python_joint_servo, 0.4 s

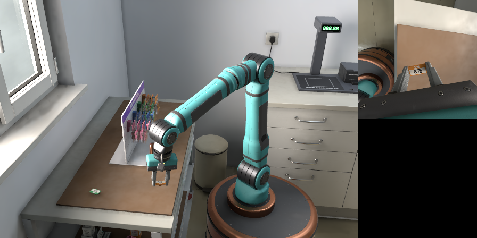R joints -56 1 105 -4 70 122, 413 502 903, 9 3 -100, 90 43 9, 39. Camera 76 1535 1768, 21 -85 -48, -97 -24 -1
arm.servo_j([-0.982, 0.015, 1.831, -0.066, 1.221, 2.125])
arm.gripper.move(0.039)

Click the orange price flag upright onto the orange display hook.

arm.servo_j([-0.940, -0.132, 1.975, -0.222, 1.065, 1.490])
arm.gripper.move(0.029)
